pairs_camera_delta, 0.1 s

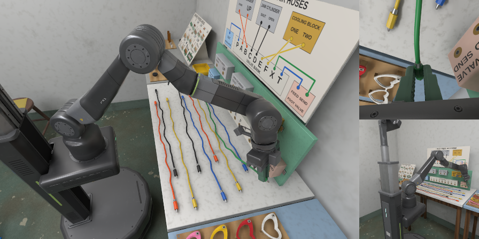R 275 184 600, 22 86 47, 74 -46 49, 12. Base. Camera 1439, 0 -74 -68

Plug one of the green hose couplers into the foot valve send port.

position x=+4 y=-12 z=+0 rotation rx=+0.6 ry=-7.5 rz=-5.6 grip=-12 | base forward=+0 left=+0 turn_left=+0.0
